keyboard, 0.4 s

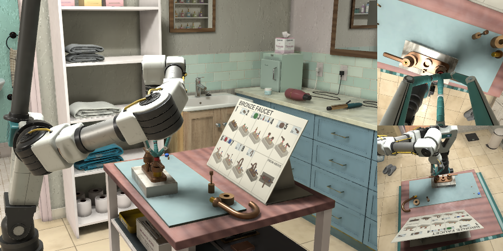R -111 439 1355, 0 100 1, 20 1 -98, 0, tips 0 -4 199, 6 4 199, -4 4 199. Base. Camera 581, 0 25 97, 100 1 0

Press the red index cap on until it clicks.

> r14
